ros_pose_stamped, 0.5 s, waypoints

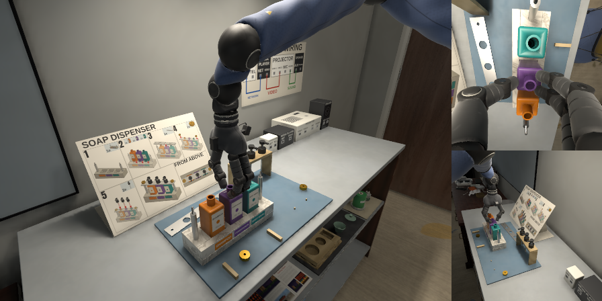R 626 254 981, -2 0 -100, -99 -14 2, 28, tips 0 -25 176, 15 25 178, -15 25 178. Base. Camera 165 552 1341, 77 -48 -42, -54 -84 -3
pose: {position: {x: 0.6262, y: 0.2543, z: 0.9805}, orientation: {x: 0.755, y: -0.655, z: -0.007, w: 0.008}}
gripper: {position: 0.0279}
thumb: {thumb_x: 0.0000, thumb_y: -0.0255, thumb_z: 0.1761}
index: {index_x: 0.0152, index_y: 0.0247, index_z: 0.1775}
middle: {middle_x: -0.0152, middle_y: 0.0252, middle_z: 0.1777}
base: {forward: 0.0000, left: 0.0000, turn_left: 0.000}

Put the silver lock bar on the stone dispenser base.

pose: {position: {x: 0.6256, y: 0.2547, z: 1.0029}, orientation: {x: 0.755, y: -0.655, z: -0.007, w: 0.008}}
gripper: {position: 0.0275}
thumb: {thumb_x: 0.0000, thumb_y: -0.0257, thumb_z: 0.1761}
index: {index_x: 0.0152, index_y: 0.0241, index_z: 0.1775}
middle: {middle_x: -0.0152, middle_y: 0.0243, middle_z: 0.1777}
base: {forward: 0.0000, left: 0.0002, turn_left: 0.000}
